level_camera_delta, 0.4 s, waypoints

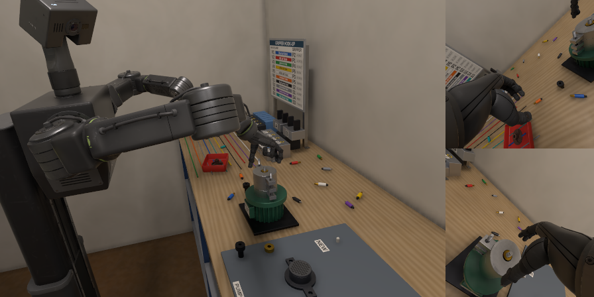R 94 398 852, 0 100 0, 97 0 24, 79, tips 12 -7 104, 20 84 105, 5 85 106, -8 36 47, -19 35 43. L -73 364 1102, 0 100 0, -98 0 -22, 32, tips 12 -17 104, 20 -61 105, 5 -62 105, -8 -34 56, -18 -33 50. Base. Camera 604, -3 37 93, 100 9 0

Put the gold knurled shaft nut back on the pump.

R492487410500467501473t500515500i500486500m500486500r500499508l501497507 L500500499t500500500i500501500m500499500l499500500 B500500500
